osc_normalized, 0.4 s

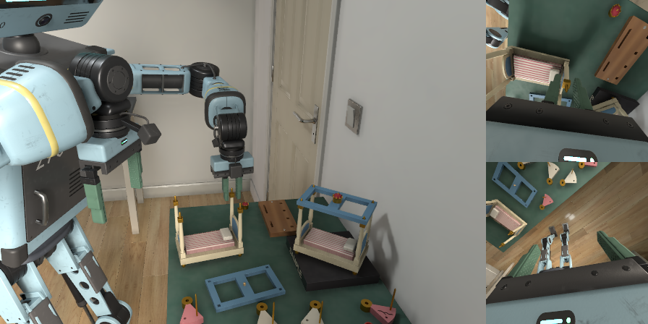R 363 -203 1159, 0 -1 -100, 0 -100 1, 110. L 454 198 952, 0 1 -100, 85 52 1, 25. Base. Camera 707 -702 1496, -22 88 -43, 97 24 1

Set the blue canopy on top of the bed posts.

[0.000, 0.000, 0.000, 0.000, 0.000, 0.000, -1.00, 0.000, 0.000, 0.052, 0.000, 0.000, 0.000, 0.55, 0.000, 0.000, 0.000]
